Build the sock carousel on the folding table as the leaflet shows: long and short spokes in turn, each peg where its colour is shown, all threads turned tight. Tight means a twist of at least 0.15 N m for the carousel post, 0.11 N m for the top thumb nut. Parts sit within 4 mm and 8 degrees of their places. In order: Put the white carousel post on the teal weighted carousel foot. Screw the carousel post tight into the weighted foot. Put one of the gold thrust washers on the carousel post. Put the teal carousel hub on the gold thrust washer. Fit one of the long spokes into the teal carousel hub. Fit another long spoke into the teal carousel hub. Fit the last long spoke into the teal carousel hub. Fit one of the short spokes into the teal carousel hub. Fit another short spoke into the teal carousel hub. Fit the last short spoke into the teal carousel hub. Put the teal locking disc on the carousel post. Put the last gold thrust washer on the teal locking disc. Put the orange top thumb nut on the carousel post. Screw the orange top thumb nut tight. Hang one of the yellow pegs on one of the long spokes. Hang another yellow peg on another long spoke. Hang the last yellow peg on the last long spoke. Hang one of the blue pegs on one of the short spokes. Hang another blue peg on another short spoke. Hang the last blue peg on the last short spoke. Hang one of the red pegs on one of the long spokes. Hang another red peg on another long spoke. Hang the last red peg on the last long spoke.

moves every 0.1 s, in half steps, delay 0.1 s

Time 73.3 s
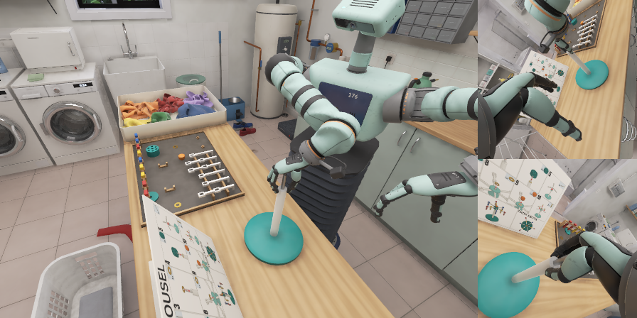C537 R533607359500600500401500514018t511523604i518554605m503554605e534548426 L585585322500600499597500478081t513510603i518411604m503410605e666541356

R499496502500488500500t499500500i500501500m500501500
R500496504498476499500t499499500m500501500
R500496504500442500500t500498500i500502500m500502500
R498498504500408500500t500498500i500502500m500502500
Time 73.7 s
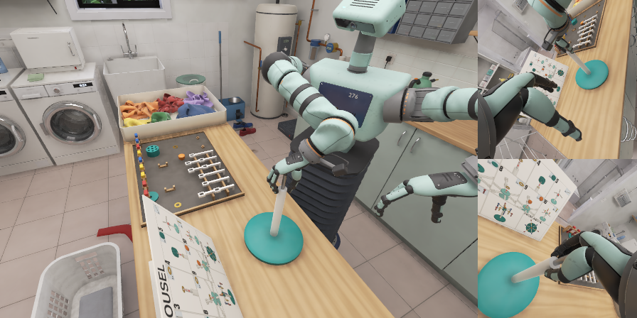C537 R534607359499600500401499489022t511521605i518556605m503555606e527547429 L585585321500600499597500478081t513510603i518411604m503410605e666541356

R500498504501394498500t500495500i500505500m500506500
R500496504501392498500t501496500i500504500
R500496504499392497500t501498500i500502500
R500498504499392497500t501500500m500501500
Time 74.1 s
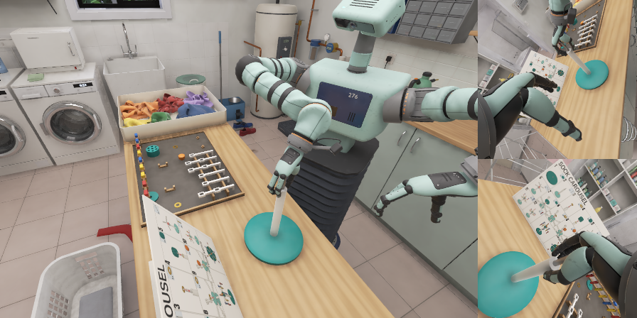C537 R534607359500600501440501420031t512517605i518561605m503561606e507555441 L585585322500600499597500478081t513510603i518411604m503410605e667541356

R500498504500392500500
R500498504500392500500
R500498504499392497500t501500500
R498498504500392496500
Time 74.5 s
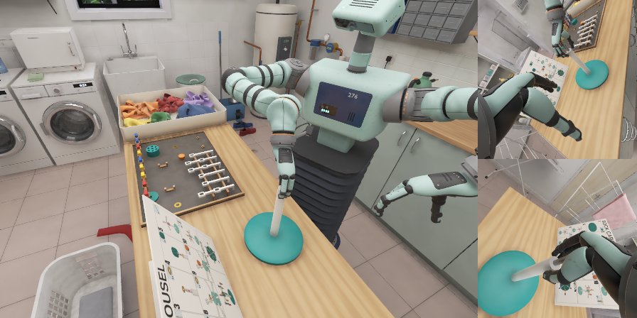C537 R534607359498600501508501400030t512518605i518560605m503561606e499564448 L585585321500600499597500478081t513510603i518411604m503410605e667541356

R499498502501392498500
R499498502501392498500
R501498503501392498500
R503498504499398497500
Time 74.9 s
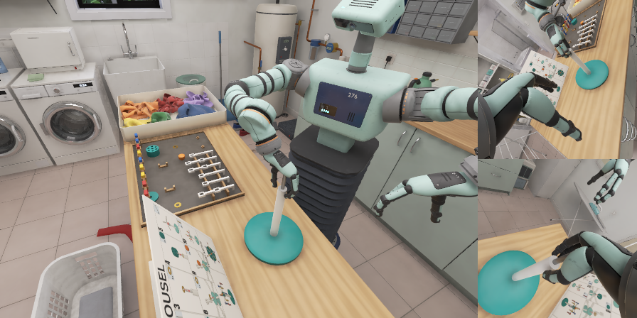C537 R533607359499600501579501438030t513518605i518560605m503561606e502574444 L585585321500600499597500478081t513510603i518411604m503410605e667541356

R504496504499436497500
hold
R499498506502496501500
R499498506
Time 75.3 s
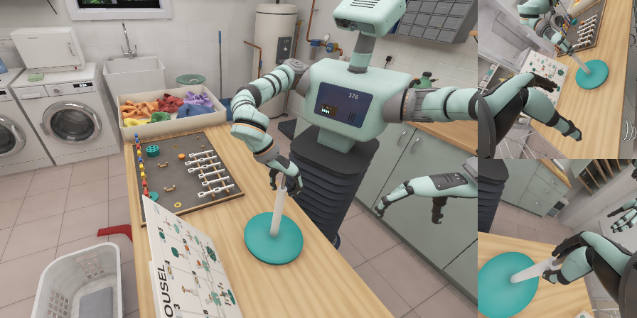C537 R534606359500600500596500473030t513518605i518560605m503561606e512574435 L585585321500600499597500478081t513510603i518411604m503410605e667541356

hold
Rt500503500i500497500m500496500
R501498503499502502500t500506500i500494500m500494500
Rm500494500
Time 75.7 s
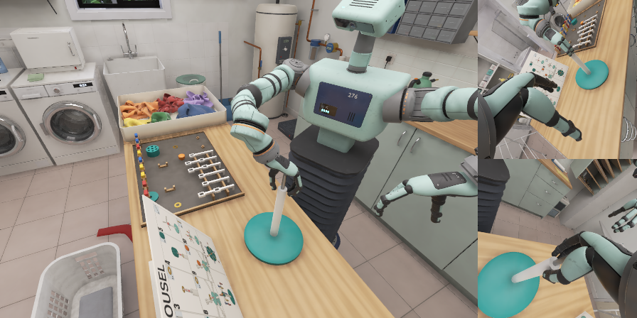C537 R534607359500600500596500473025t513520605i518558606m503558606e512574435 L585585321500600499597500478081t513510603i518411604m503410605e667541356

R500498504500502500500t500505500i500494500m500494500
Rt500500499i500499500m500494500
Rt500502499i500498499m500498499
R500498504500502500500t501512497i499492498m501496498
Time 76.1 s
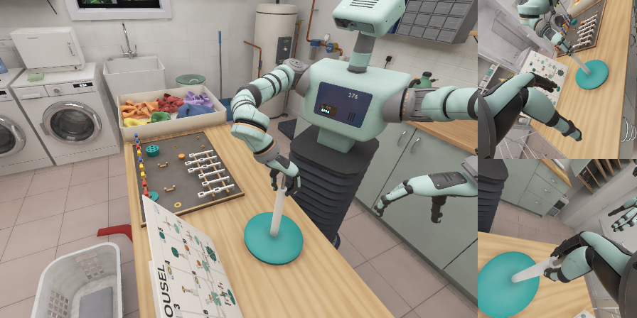C537 R534607359500600500596500472020t513521605i518555606m503554606e512574435 L585585321500600499597500478081t513510603i518411604m503410605e667541356

Rt502520494i499487496m501494497
R498496504500502500500t502521494i499487496
R500496504500510500500m500493497
R500496504500522500500i499486496
